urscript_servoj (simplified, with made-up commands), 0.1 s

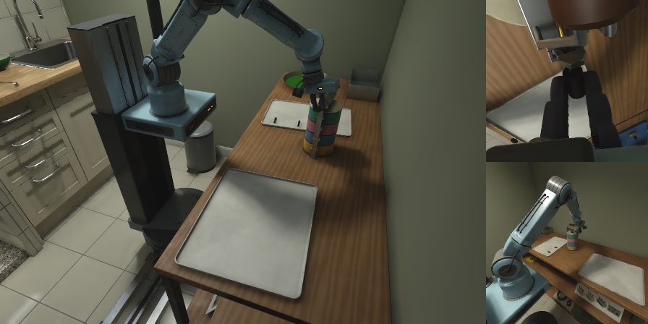R joints 26 42 37 91 -54 51 -66, 666 -30 230, 28 -5 -96, 95 -16 28, 14. Torso joints 589. Camera 724 -915 659, -27 74 -61, 94 34 0
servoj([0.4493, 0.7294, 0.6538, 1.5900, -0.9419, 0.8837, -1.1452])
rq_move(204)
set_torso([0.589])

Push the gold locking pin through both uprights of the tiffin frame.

servoj([0.4145, 0.6644, 0.5716, 1.7246, -1.0275, 0.6086, -0.8916])
rq_move(255)
